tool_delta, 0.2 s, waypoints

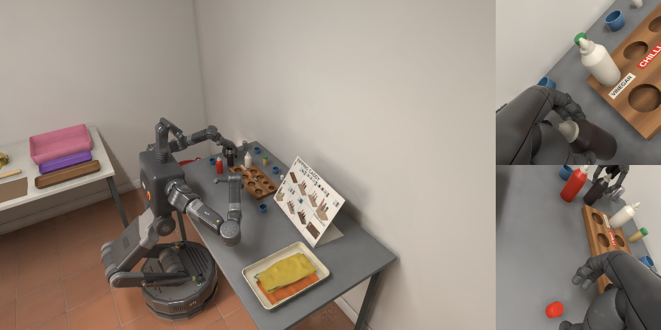R -104 1200 1391, 0 100 0, 0 0 100, 50, tips 15 14 124, 23 79 126, 6 79 125, -10 40 66, -22 39 59. L -151 1200 1792, 1 100 0, -95 1 -30, 39, tips 16 -21 124, 24 -74 125, 6 -75 125, -10 -40 62, -21 -39 56. Base. Camera 1281, -1 58 81, 100 2 0

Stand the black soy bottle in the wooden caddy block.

R500499500500500500501t500500500i500500500m500501500r499500500l501500501 L502499485500500500485t501479495i499512498m500512497r500500497l500500498 B500501501
